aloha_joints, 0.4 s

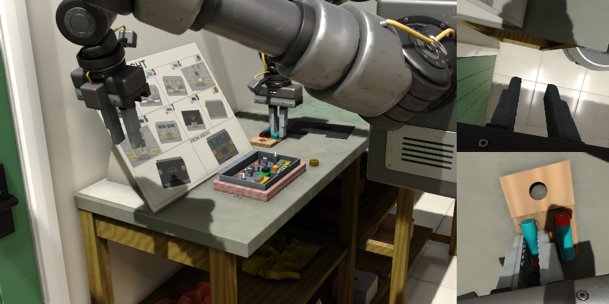R joints 104 30 -116 101 -69 8 -114, 529 -239 20, -1 0 -100, 100 6 -1, 13. L joints 133 52 -125 113 -67 31 -116, 474 329 186, 2 -26 -97, -100 -5 0, 27. Torso joints 683. Base. Camera -169 944 486, 55 -76 -35, -82 -58 -3
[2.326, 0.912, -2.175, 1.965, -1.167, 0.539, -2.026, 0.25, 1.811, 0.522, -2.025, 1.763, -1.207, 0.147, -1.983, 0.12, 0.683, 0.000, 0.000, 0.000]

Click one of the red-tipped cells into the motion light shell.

[2.327, 0.913, -2.175, 1.965, -1.167, 0.539, -2.027, 0.25, 1.862, 0.512, -1.995, 1.793, -1.245, 0.190, -1.945, 0.06, 0.683, 0.000, 0.000, 0.000]
